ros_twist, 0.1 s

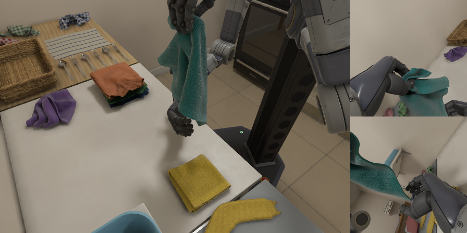R 397 314 973, -47 80 37, 85 53 -7, 40, tips 15 19 124, 21 74 126, 4 74 125, -13 75 122, -28 76 109. L 432 309 1232, 36 0 -93, -93 -2 -36, 1, tips 19 -42 122, 21 -59 127, 5 -56 126, -12 -50 122, -27 -50 109. Base. Camera 516 735 1415, -11 -69 -71, -99 16 0

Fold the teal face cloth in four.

right_twist: {linear: {x: -0.018, y: 0.034, z: 0.015}, angular: {x: 0.00, y: 0.00, z: 0.00}}
right_gripper: {position: 0.040}
right_thumb: {thumb_x: 0.000, thumb_y: 0.000, thumb_z: 0.000}
right_index: {index_x: 0.000, index_y: 0.000, index_z: 0.000}
right_middle: {middle_x: 0.000, middle_y: 0.000, middle_z: 0.000}
right_ring: {ring_x: 0.000, ring_y: 0.000, ring_z: 0.000}
right_little: {little_x: 0.000, little_y: 0.000, little_z: 0.000}
left_twist: {linear: {x: 0.000, y: 0.000, z: 0.000}, angular: {x: 0.00, y: 0.00, z: 0.00}}
left_gripper: {position: 0.000}
left_thumb: {thumb_x: 0.000, thumb_y: 0.000, thumb_z: 0.000}
left_index: {index_x: 0.000, index_y: 0.000, index_z: 0.000}
left_middle: {middle_x: 0.000, middle_y: 0.000, middle_z: 0.000}
left_ring: {ring_x: 0.000, ring_y: 0.000, ring_z: 0.000}
left_little: {little_x: 0.000, little_y: 0.000, little_z: 0.000}
cmd_vel: {linear: {x: 0.000, y: 0.000}, angular: {z: 0.00}}
